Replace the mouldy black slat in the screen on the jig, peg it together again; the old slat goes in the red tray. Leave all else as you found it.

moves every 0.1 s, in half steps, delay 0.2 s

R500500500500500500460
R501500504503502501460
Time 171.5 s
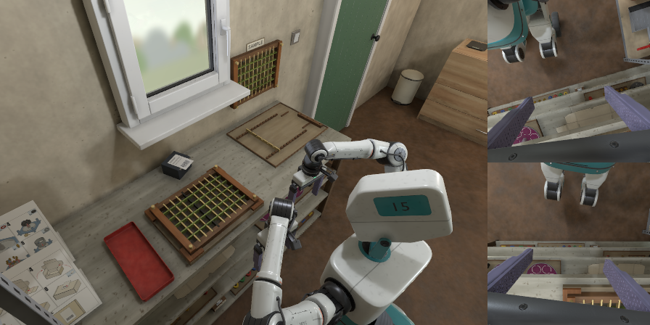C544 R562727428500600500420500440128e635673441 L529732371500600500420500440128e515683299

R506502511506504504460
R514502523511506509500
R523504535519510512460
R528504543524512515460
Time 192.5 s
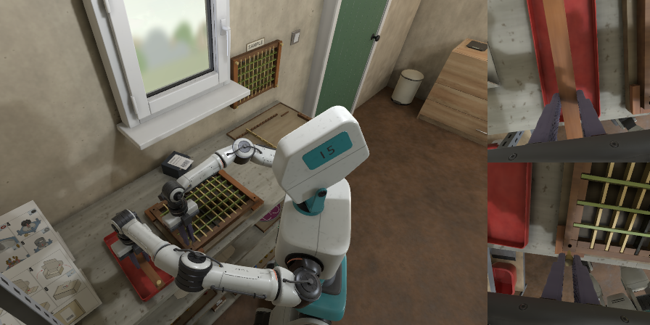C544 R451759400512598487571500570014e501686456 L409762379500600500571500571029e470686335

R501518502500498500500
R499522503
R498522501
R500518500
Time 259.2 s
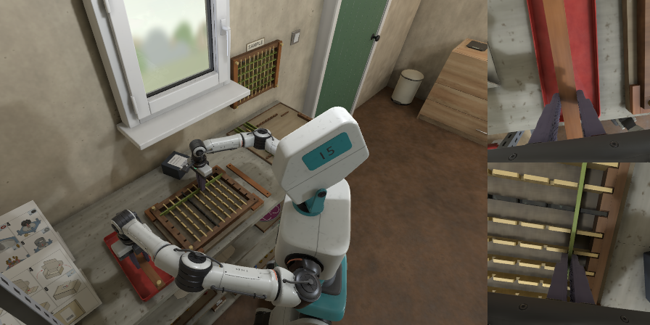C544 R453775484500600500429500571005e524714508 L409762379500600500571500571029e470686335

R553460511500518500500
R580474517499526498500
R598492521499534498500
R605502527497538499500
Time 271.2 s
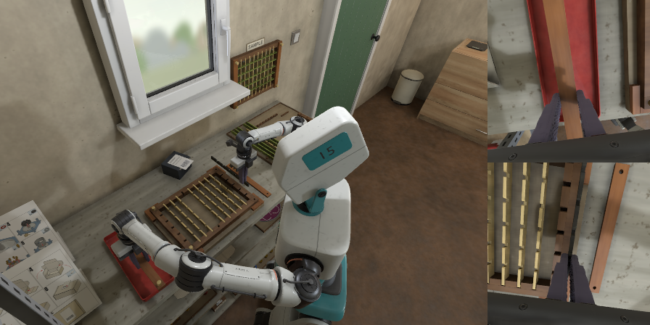C544 R505766490500600500571501571005e570709528 L409762379500600500571500571029e470686335

R556500589
R557500590
R557500590
R557500590e562496483
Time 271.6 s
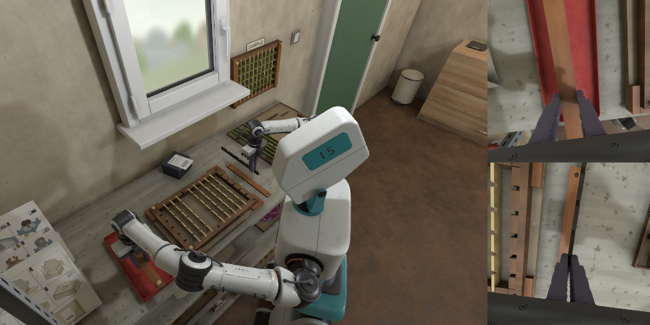C544 R518766510500600499571501571005e591707526 L409762379500600500571500571029e470686335

R557500590e551502482
R556500589e542496481
R556500589e535496486
R557500590
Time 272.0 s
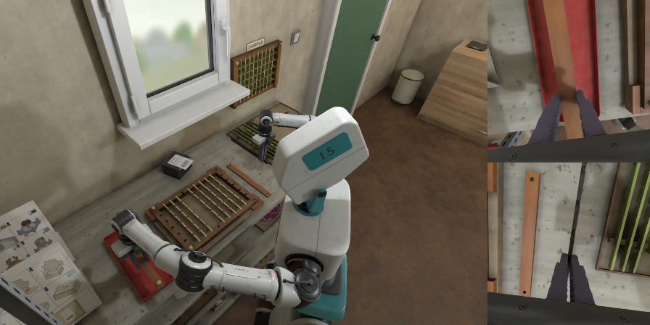C544 R530766531500600499571501571005e605705522 L409762379500600500571500571029e470686335

R557500590
R559502590
R557500590
R555502591
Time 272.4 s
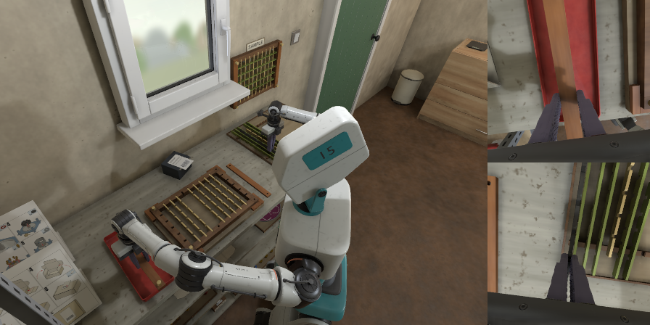C544 R543766550500600499571501571005e611704519 L409762379500600500571500571029e470686335

R554506589
R554516587
R552526582
R539540565e480512509
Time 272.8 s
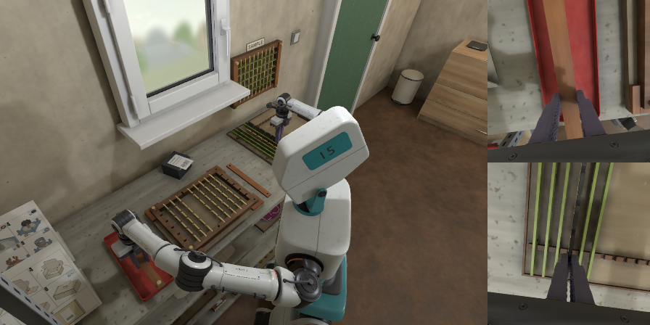C544 R554766568500600499571501571005e610704520 L409762379500600500571500571029e470686335

R526548546
R511540526
R503526508
R500512500
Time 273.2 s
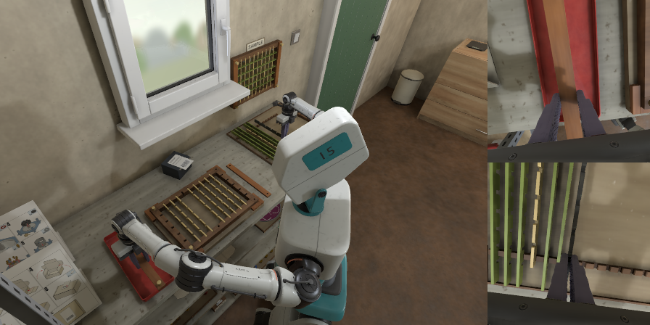C544 R565775585500600499571501571005e605705522 L409762379500600500571500571029e470686335

R500504500
hold
hold
hold
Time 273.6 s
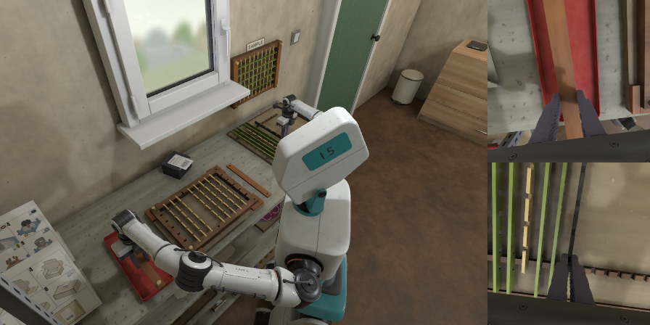C544 R565778586500600500571500571005e605706522 L409762379500600500571500571029e470686335

R499504498
R499508498
R500514500
R500518500
R500518500
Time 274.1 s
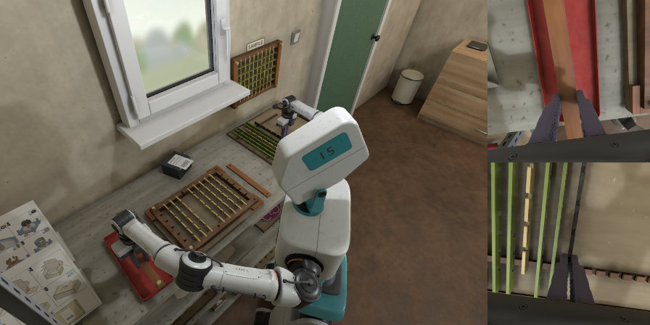C544 R565779586500600500571500571005e604706522 L409762379500600500571500571029e470686335

R500516500
hold
hold
hold
